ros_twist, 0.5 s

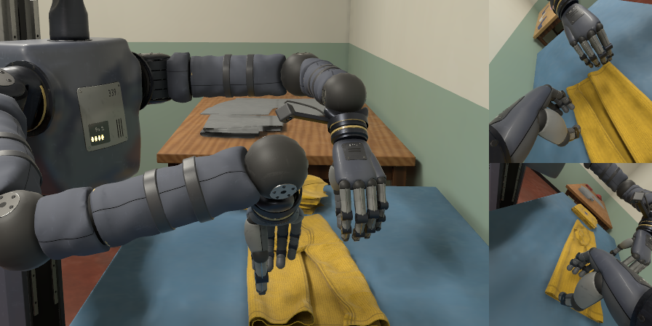R 527 -186 82, -5 10 -99, -41 90 11, 46, tips 15 17 125, 21 77 125, 4 77 126, -13 78 122, -28 80 109. L 590 -5 102, 0 1 -100, -51 86 1, 33, tips 15 -25 123, 21 -72 125, 4 -74 125, -13 -73 122, -28 -75 109. Base. Camera 875 -950 438, -43 87 -23, 90 44 0

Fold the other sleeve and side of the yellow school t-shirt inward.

right_twist: {linear: {x: 0.000, y: 0.000, z: 0.000}, angular: {x: 0.00, y: 0.00, z: 0.00}}
right_gripper: {position: 0.046}
right_thumb: {thumb_x: 0.000, thumb_y: 0.000, thumb_z: 0.000}
right_index: {index_x: 0.000, index_y: 0.000, index_z: 0.000}
right_middle: {middle_x: 0.000, middle_y: 0.000, middle_z: 0.000}
right_ring: {ring_x: 0.000, ring_y: 0.000, ring_z: 0.000}
right_little: {little_x: 0.000, little_y: 0.000, little_z: 0.000}
left_twist: {linear: {x: -0.103, y: 0.165, z: 0.016}, angular: {x: -0.04, y: -0.02, z: 0.17}}
left_gripper: {position: 0.036}
left_thumb: {thumb_x: 0.000, thumb_y: 0.000, thumb_z: 0.000}
left_index: {index_x: 0.000, index_y: 0.000, index_z: 0.000}
left_middle: {middle_x: 0.000, middle_y: 0.000, middle_z: 0.000}
left_ring: {ring_x: 0.000, ring_y: 0.000, ring_z: 0.000}
left_little: {little_x: 0.000, little_y: 0.000, little_z: 0.000}
cmd_vel: {linear: {x: 0.000, y: 0.000}, angular: {z: 0.000}}
